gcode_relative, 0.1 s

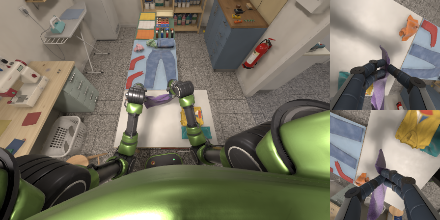R 538 -127 1161, 24 5 -97, -92 -32 -24, 0, tips 0 -9 143, 12 0 146, -12 3 145. L 538 66 1165, 24 -4 -97, 97 7 24, 1, tips 0 12 145, 12 -7 147, -12 -5 146. Base. Head -9 63. Camera 105 -21 1802, 44 -6 -89, -15 -99 -1

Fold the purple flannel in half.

T1 G91 G1 X-1.3 Y1.3 Z0.7 A-0.1 B-0.1 C0.0 S0.0
T2 G91 G1 X-1.2 Y1.3 Z0.5 A-0.1 B-0.1 C0.0 S0.0
M100 (base) -15.0 20.0 -1.2
